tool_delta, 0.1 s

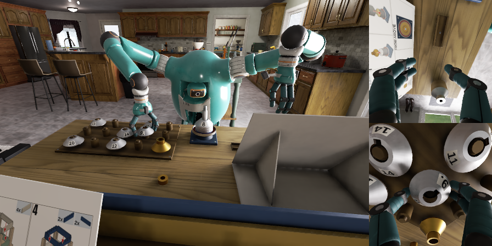R -187 386 746, 1 100 1, 78 -2 63, 77, tips 0 -49 146, 12 45 147, -12 45 147. L 350 220 626, -1 100 0, 1 0 100, 57, tips 0 37 146, 12 -37 147, -12 -37 147. Base. Camera 423, 0 42 91, 100 0 0

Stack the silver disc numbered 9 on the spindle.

R492513463500500498485t500510500i500493500m500491500 L500500500500500500499t500500500i500501500m500500500
